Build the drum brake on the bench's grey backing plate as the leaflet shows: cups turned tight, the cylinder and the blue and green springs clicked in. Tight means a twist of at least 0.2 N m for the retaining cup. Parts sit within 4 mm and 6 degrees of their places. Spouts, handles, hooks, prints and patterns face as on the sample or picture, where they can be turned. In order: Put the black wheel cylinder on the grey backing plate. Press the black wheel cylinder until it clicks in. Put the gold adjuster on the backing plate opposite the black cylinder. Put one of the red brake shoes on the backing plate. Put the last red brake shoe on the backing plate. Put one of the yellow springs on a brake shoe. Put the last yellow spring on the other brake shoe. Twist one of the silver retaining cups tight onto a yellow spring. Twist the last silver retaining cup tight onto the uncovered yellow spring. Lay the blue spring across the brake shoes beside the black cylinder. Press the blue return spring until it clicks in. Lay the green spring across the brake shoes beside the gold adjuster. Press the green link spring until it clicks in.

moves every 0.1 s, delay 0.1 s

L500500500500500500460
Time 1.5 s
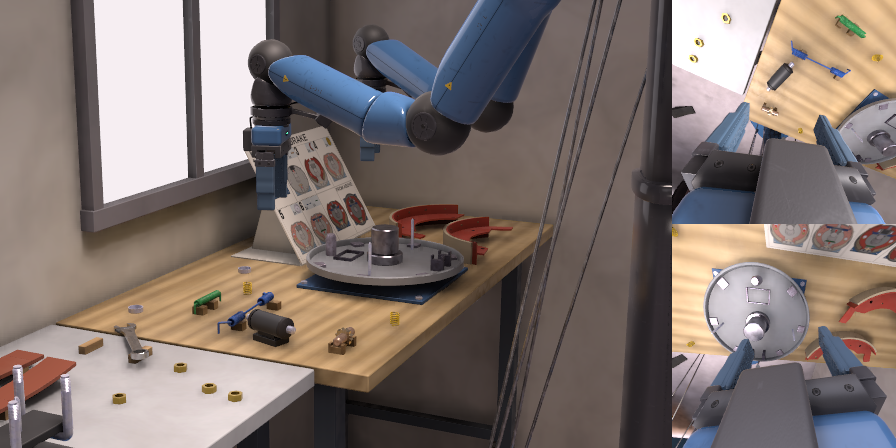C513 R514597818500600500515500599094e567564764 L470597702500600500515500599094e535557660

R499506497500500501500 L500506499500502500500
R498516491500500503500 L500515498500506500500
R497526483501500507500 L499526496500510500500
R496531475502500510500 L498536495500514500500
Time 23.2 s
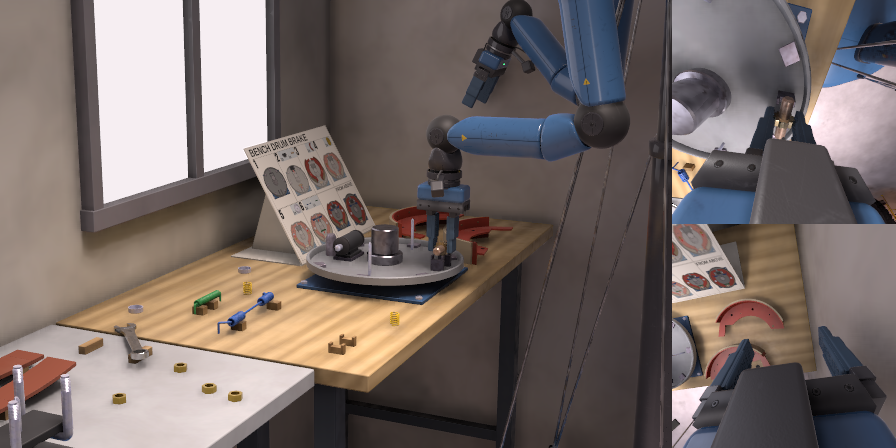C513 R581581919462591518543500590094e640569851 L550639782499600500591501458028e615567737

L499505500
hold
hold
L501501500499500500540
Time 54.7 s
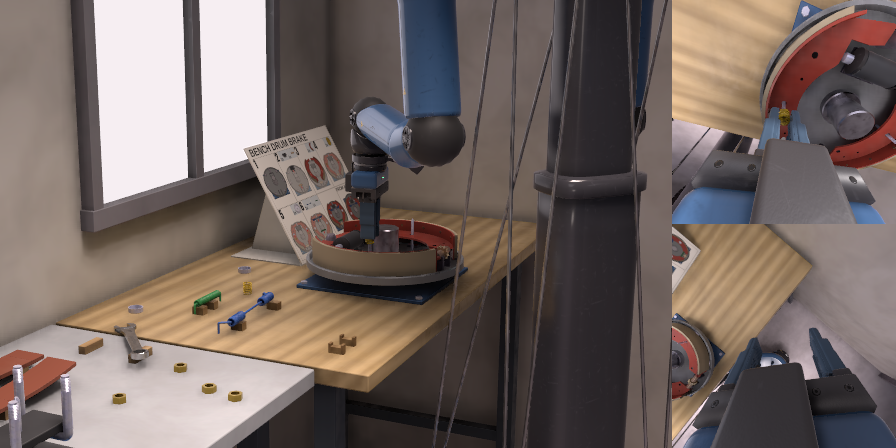C513 R626581852483591539591500541069e628569762 L513629768500600500530500595016e536567691

L500515500
L500510500
L500505500
hold
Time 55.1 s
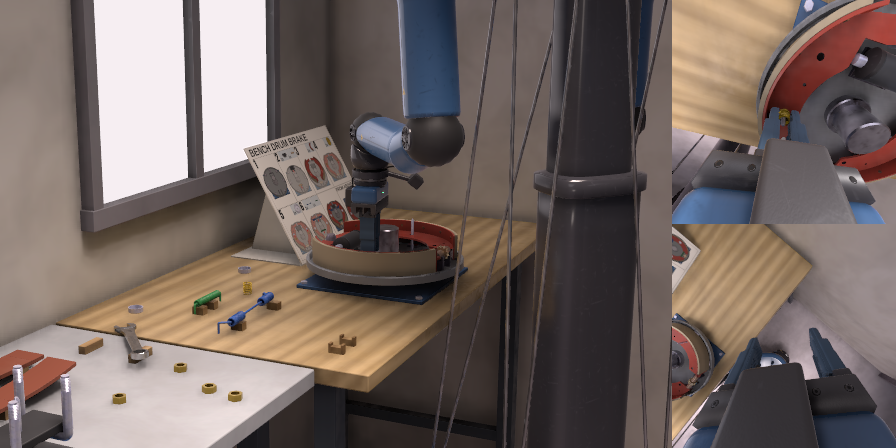C513 R626581853483591539591500541069e628569762 L513636768500600500530500595016e536567692

hold
L500500500499500500510
hold
hold
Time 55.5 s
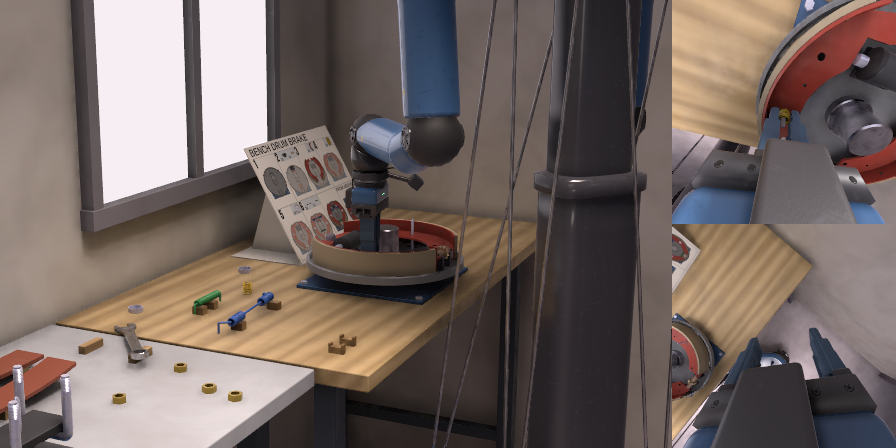C513 R626581852483591539591500541069e628569762 L513636768500600499530501595016e536567692

hold
L500493500501500500500
L500482500
L495474500501497500500
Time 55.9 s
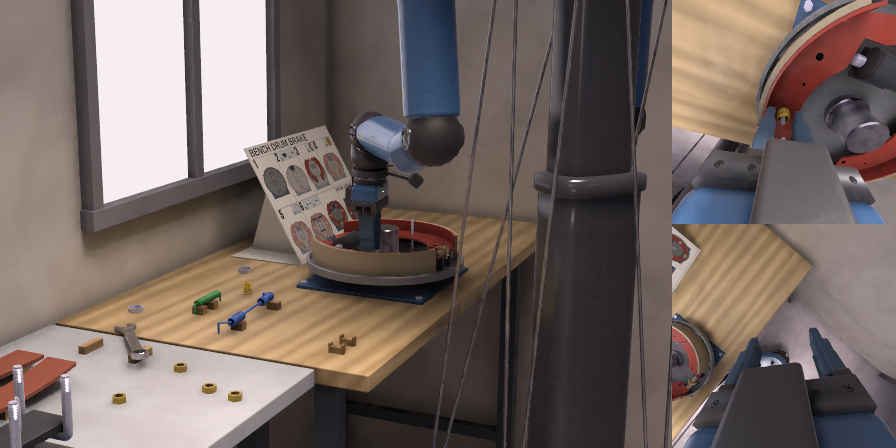C513 R626581853483591539591500541069e628569762 L513634768500600500530500595026e536567692

L486470500500492500500
L475475500500488500500
L463485501500485500500
L455494501499483500500
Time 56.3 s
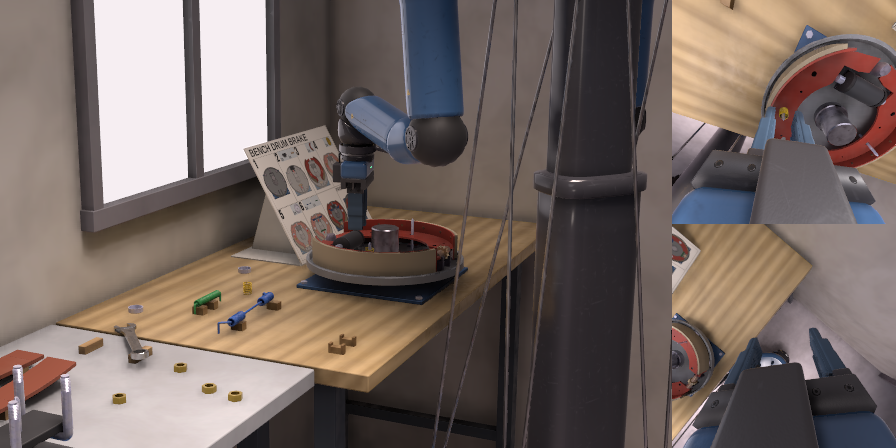C513 R627581852482591539591500541069e628569762 L505622768500600501517499599026e537567694

L451499501499483500500
L451500501500482500500
L451500500500482501500
L451501500500483501500
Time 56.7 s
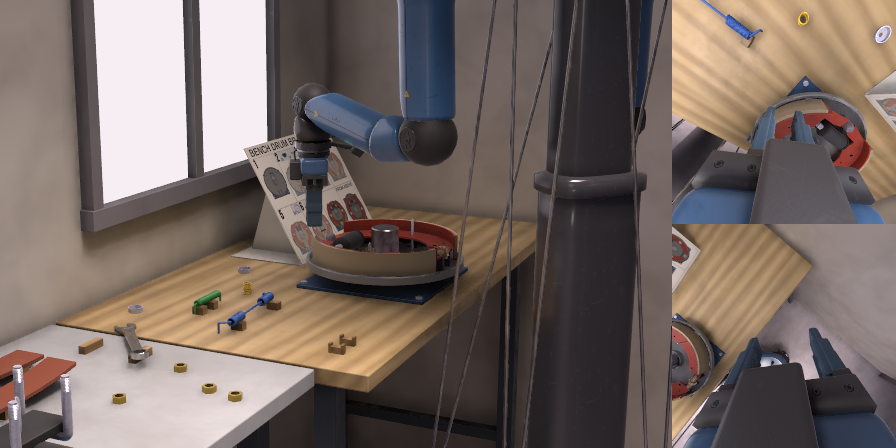C513 R626581853482591539591500541069e628569762 L483621768501600501489499599026e535569705

L451503501500483501500
L454507501499483501500
L460512501499483500500
L469518501500482500500
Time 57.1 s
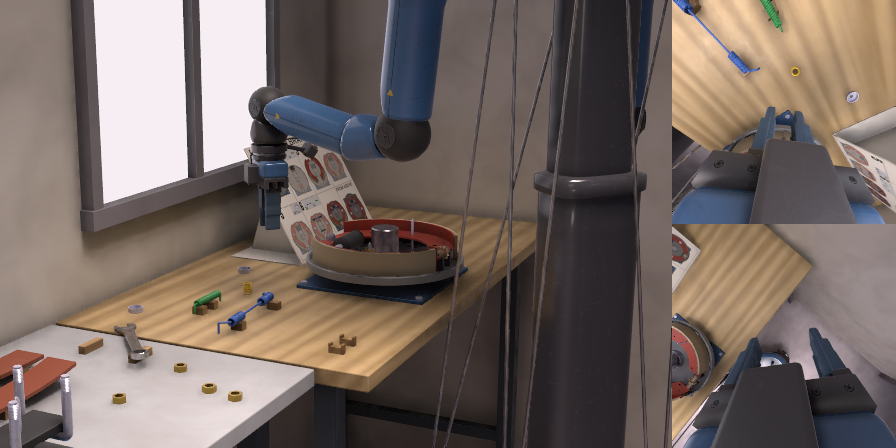C513 R626581852482591539591500541069e628569762 L462624768500600500464500593026e525569716

L477523501500482501500
L486529500500483501500
L493535500500484501500
L498535500500488501500
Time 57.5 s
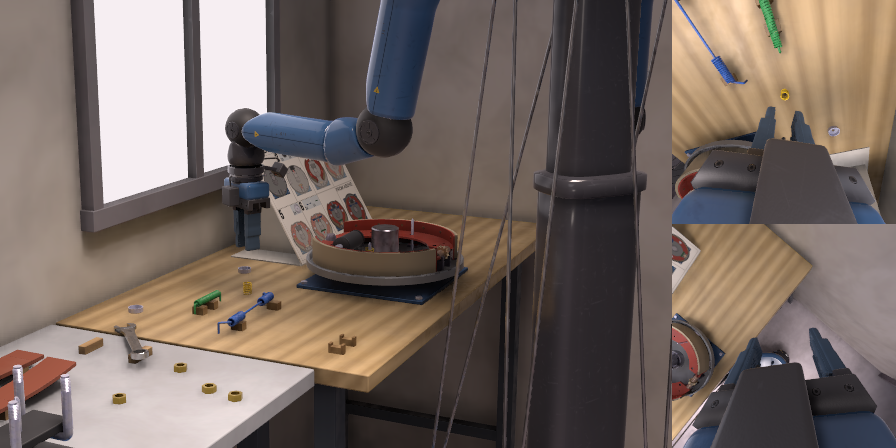C513 R626581853483591539591500541069e628569762 L453636769500600500440500580026e517568721

L500529500
L500519500
L500508500500500500500
hold
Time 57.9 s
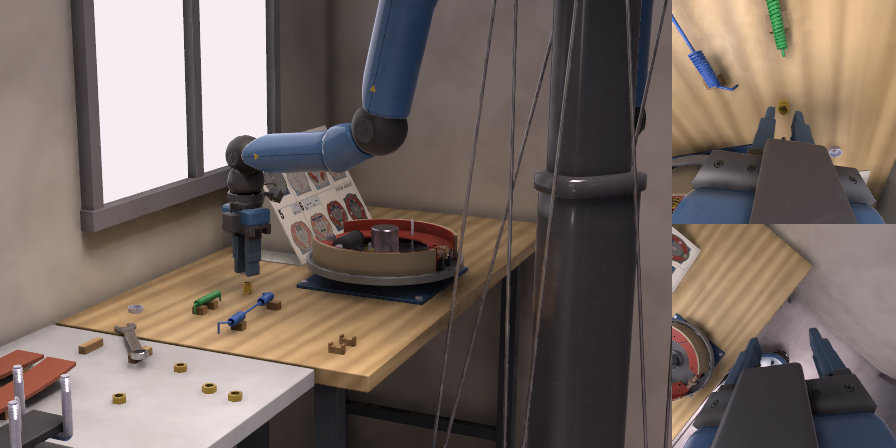C513 R626581853483591539591500541069e628569762 L453647769500600500434500575026e515568723

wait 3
L500499500500500500503
hold
L500504500
L501511500
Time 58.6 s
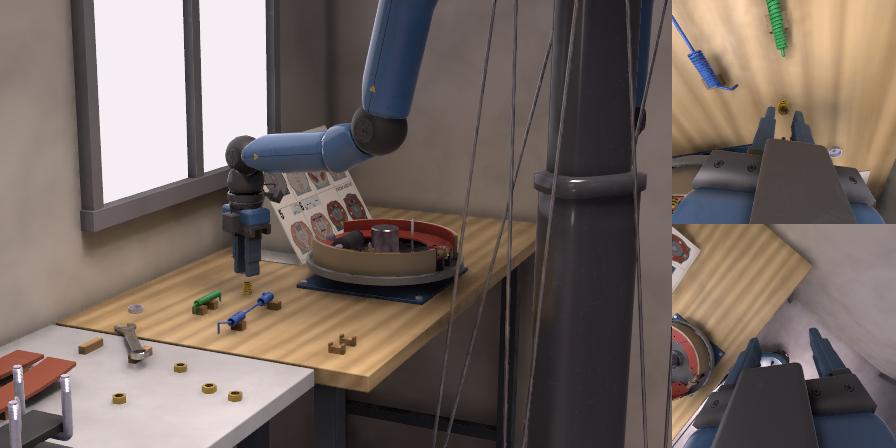C513 R626581853483591539591500541069e628569762 L453646769500600500434500575026e515568723

L500515500501500500500
L500515500
L500510500
L500504500
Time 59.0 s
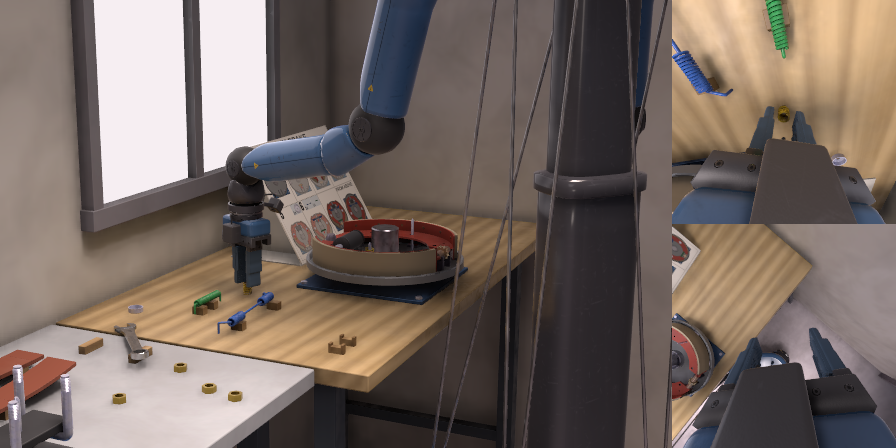C513 R626581853483591539591500541069e628569762 L453652769500600500434500575029e514567724

hold
hold
L500500500500500500471
hold
hold
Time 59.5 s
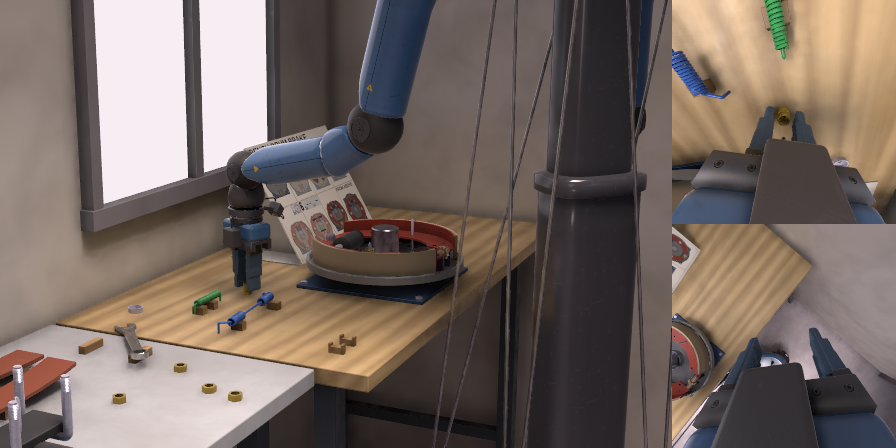C513 R626581853483591539591500541069e628569762 L453654769500600501434500575029e513567724

hold
hold
hold
L500497500
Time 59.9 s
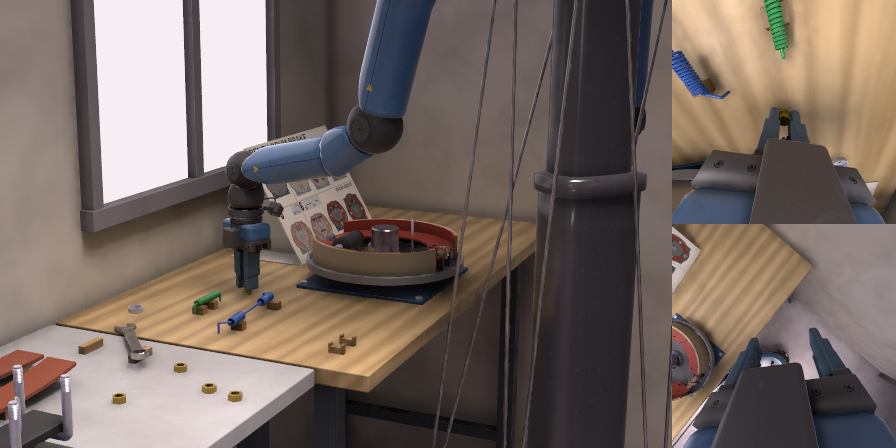C513 R626581853483591539591500541069e628569762 L453654769500600501434500575016e513567724

L500486500
L501473500
L504460502
L510452505
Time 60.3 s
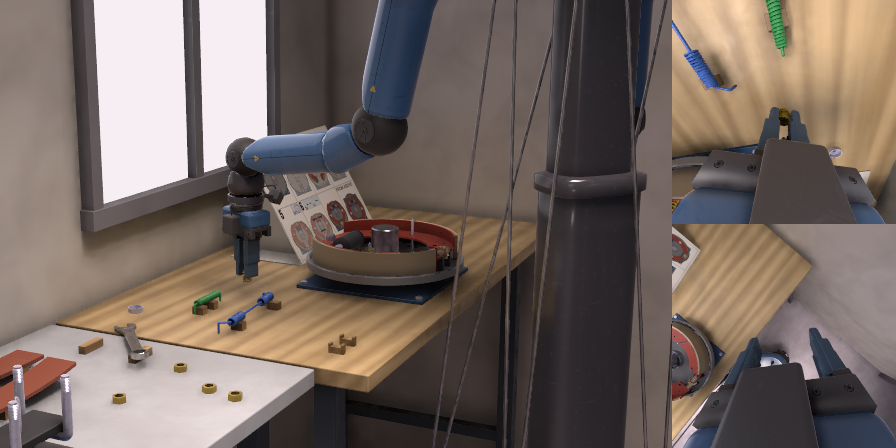C513 R626581853483591539591500541069e628569762 L453645769500600501434499575016e515568722

L518452510
L527458515
L536468521
L542479525
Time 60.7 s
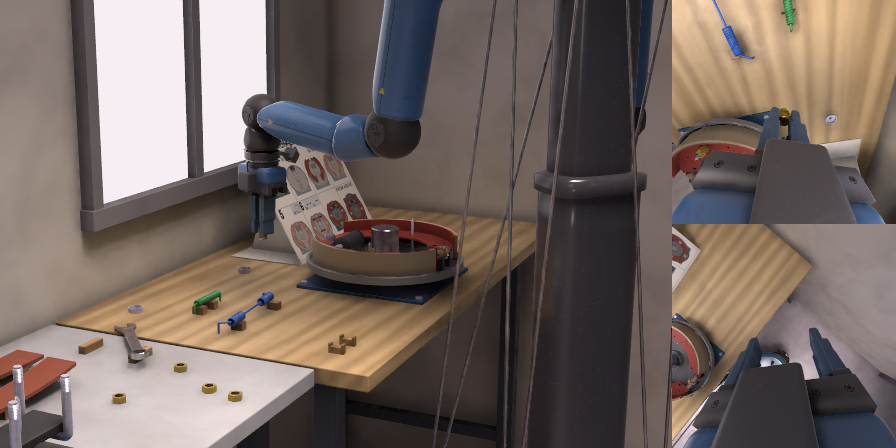C513 R626581852483591539591500541069e628569762 L463625774499600501434499575016e521569720

L545489527
L547496528
L548499529
L548500528
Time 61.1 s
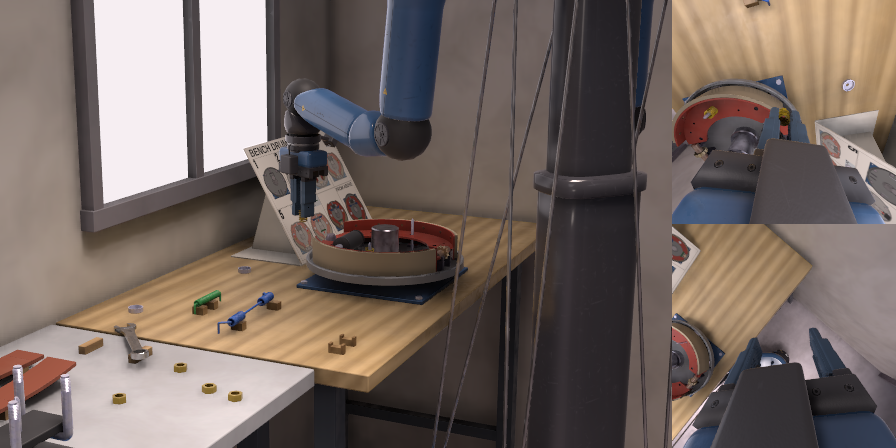C513 R626581853483591539591500541069e628569762 L483621786499600500434499575016e525569719

L548501528
L548501529
L548500529
L548500529
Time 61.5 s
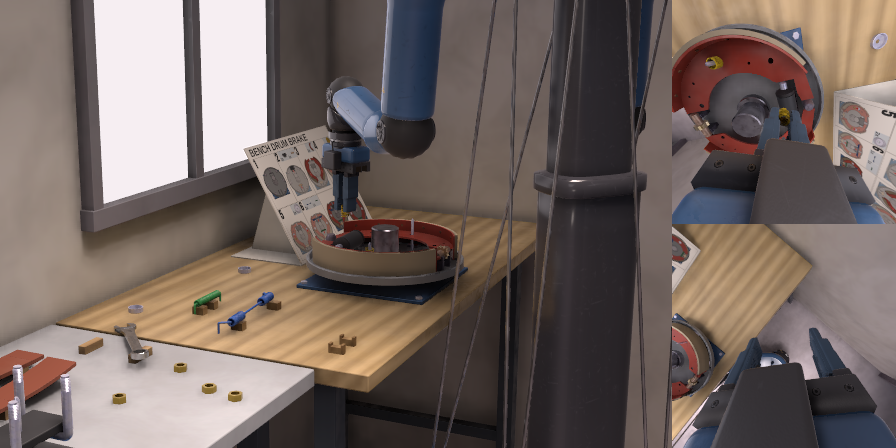C513 R626581852483591539591500541069e628569762 L504621799499600500434499575016e527569721

L548500529
L548500529
L547500528
L544502526
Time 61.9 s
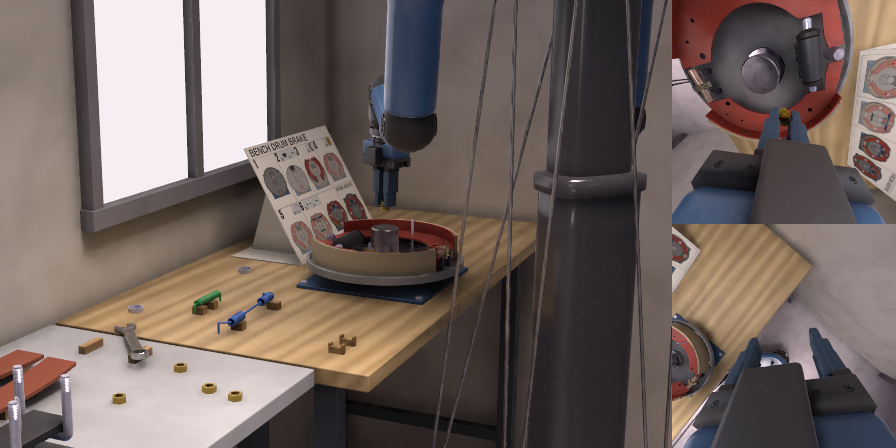C513 R626581853483591539591500541069e628569762 L525621811499600500434499575016e528568730

L532508519
L519513512
L508510505
hold
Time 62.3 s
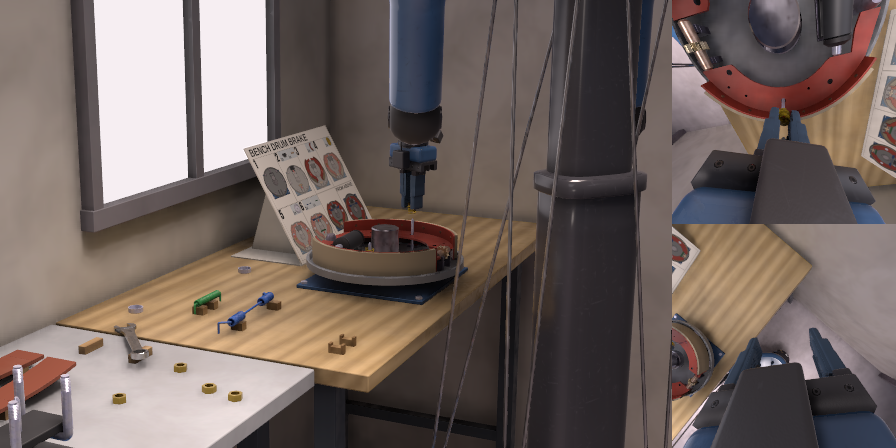C513 R627581853483591539591500541069e628569762 L537625819500600500434500575016e531565738

hold
hold
L501507500
L501515500499500500500
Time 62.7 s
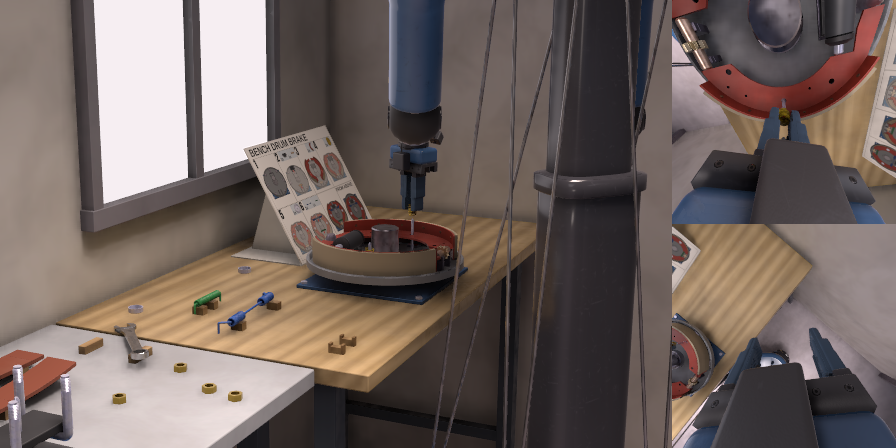C513 R626581852483591539591500541069e628569762 L537626818500600501434500575016e532565738

L500518500
L500519501
L500516500
L500510499
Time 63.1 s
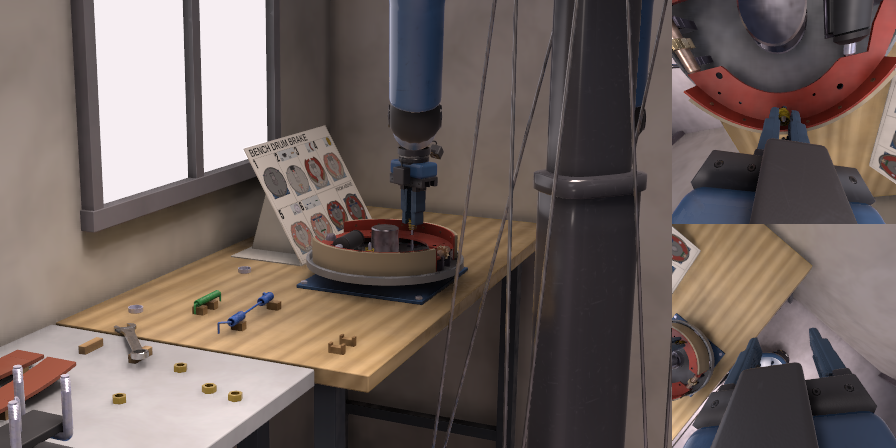C513 R626581853483591539591500541069e628569762 L537634819500600499434501575016e532565740

L500504499
L500501500
hold
hold
L500500500500500500525
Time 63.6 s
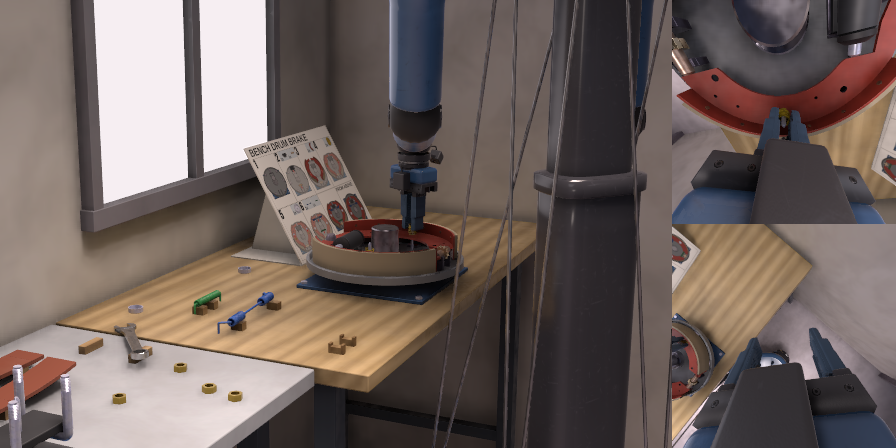C513 R626581853483591539591500541069e628569762 L537636819500600500434500575016e532565740

hold
hold
hold
hold
hold
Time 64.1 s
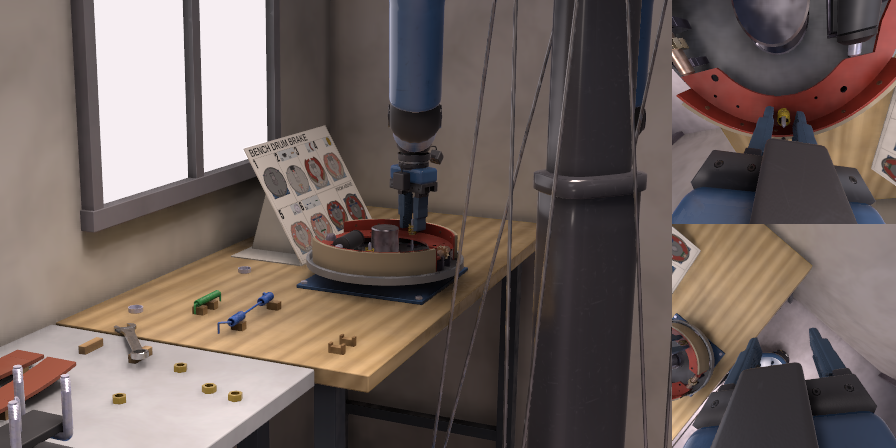C513 R626581853483591539591500541069e628569762 L537636819500600500434500575037e532565740

L500498500
L500488500
L498476500
L489470498499505502500
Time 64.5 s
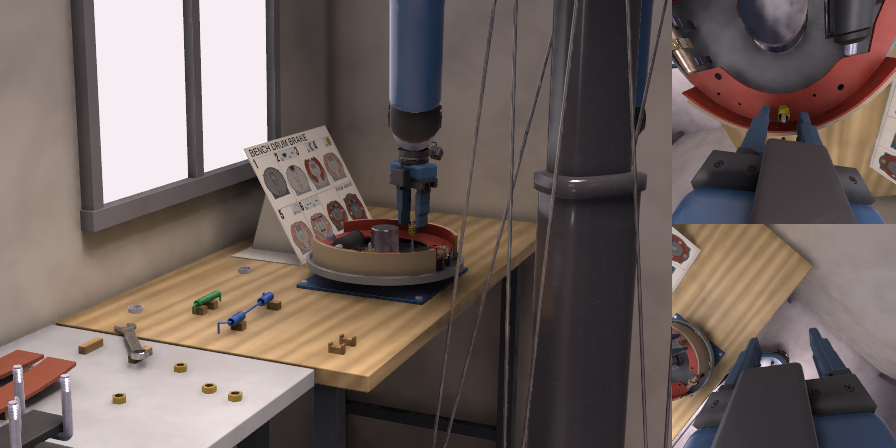C513 R626581853483591539591500541069e628569762 L537634819500600500434500575041e532565740

L478471496498510503500
L465480495497513503500
L454491494497514504500
L449497494498515505500
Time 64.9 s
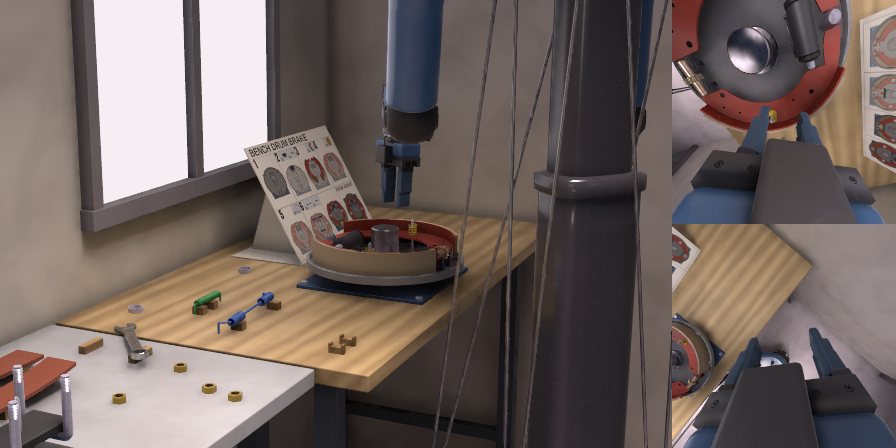C513 R627581852482591539591500541069e628569762 L525622817496600497447500585041e530565739

L448499493498515505500
L448500493498515505500
L448500493498515505500
L448499494498516506500
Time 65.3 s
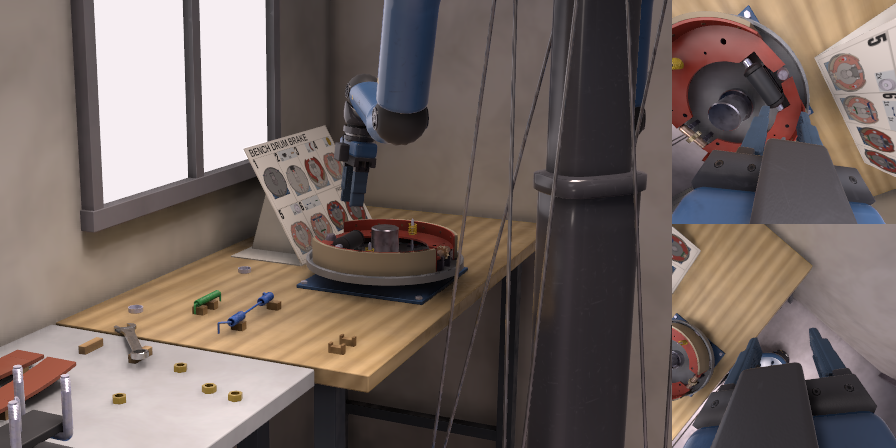C513 R626581853482591539591500541069e628569762 L502621814488599496468500595041e525566738

L448499494498516506500
L449500494499515505500
L448500495500515505500
L448500495500515506500
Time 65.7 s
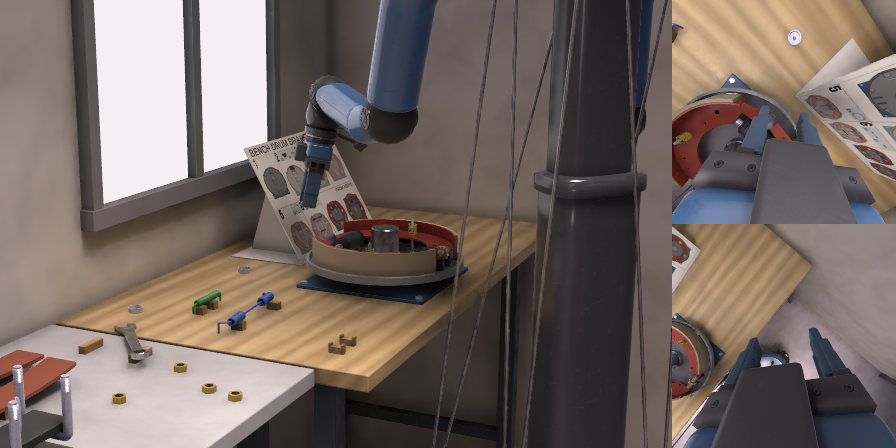C513 R626581853482591539591500541069e628569762 L479621811480598498491500600041e520565738

L449502495500515506500
L453508496501516506500
L458514497501516506500
L467520498501516506500
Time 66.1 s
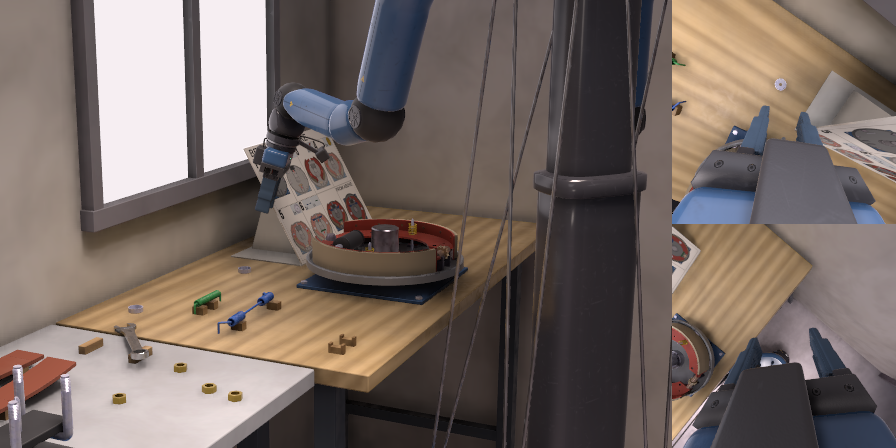C513 R626581853482591539591500541069e628569762 L457624809472596504515500599041e515564738

L476527499502517506500
L487535500502516505500
L495539501502514504500
L499534502501508503500
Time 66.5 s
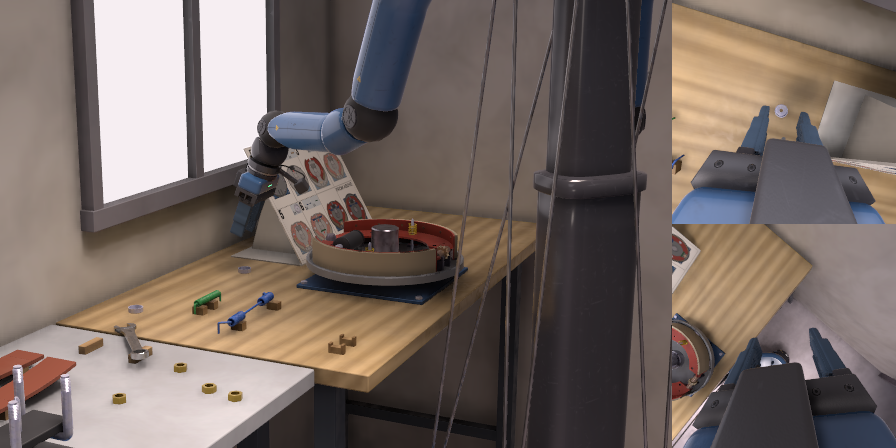C513 R626581853483591539591500541069e628569762 L447635809467594513536500593041e512564737

L502525501501503501500
L502514501
hold
hold
